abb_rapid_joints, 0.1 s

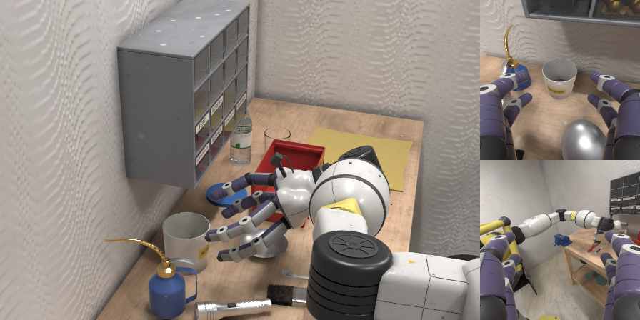R joints 47 20 -19 123 -71 72 -98, 474 12 395, -22 97 -7, 96 20 -21, 202, tips 29 -117 235, 29 116 235, -29 116 235, -29 -116 235. L joints 94 57 -102 102 -150 100 15, 830 725 118, 43 78 -45, 87 -49 0, 138, tips 29 80 235, 29 -83 234, -29 -83 234, -29 84 234. Torso joints 589. Camera -272 1273 971, 77 -41 -49, -46 -89 2
T_ROB_R: MoveAbsJ [46.6,20.0,-18.8,122.6,-70.6,71.7,-98.3], vmax, fine, tool0;
T_ROB_R: g_MoveTo 201.7;
T_ROB_R: Set_thumb [29.5,-116.6,234.6];
T_ROB_R: Set_index [29.5,116.4,234.7];
T_ROB_R: Set_middle [-29.5,116.4,234.7];
T_ROB_R: Set_ring [-29.5,-116.4,234.7];
T_ROB_L: MoveAbsJ [93.9,57.0,-101.7,101.9,-150.2,99.8,14.7], vmax, fine, tool0;
T_ROB_L: g_MoveTo 138.2;
T_ROB_L: Set_thumb [29.5,80.4,234.7];
T_ROB_L: Set_index [29.5,-83.4,234.3];
T_ROB_L: Set_middle [-29.5,-83.4,234.3];
T_ROB_L: Set_ring [-29.5,83.8,234.3];
Set_torso [589.5];

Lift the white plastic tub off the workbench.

T_ROB_R: MoveAbsJ [46.8,20.0,-18.8,122.6,-70.5,71.7,-98.2], vmax, fine, tool0;
T_ROB_L: MoveAbsJ [92.2,57.8,-102.3,98.3,-151.9,94.5,14.2], vmax, fine, tool0;
T_ROB_L: g_MoveTo 125.3;
T_ROB_L: Set_thumb [29.5,78.0,234.7];
T_ROB_L: Set_index [29.5,-73.9,234.3];
T_ROB_L: Set_middle [-29.5,-73.9,234.3];
T_ROB_L: Set_ring [-29.5,74.7,234.4];
Set_torso [588.3];
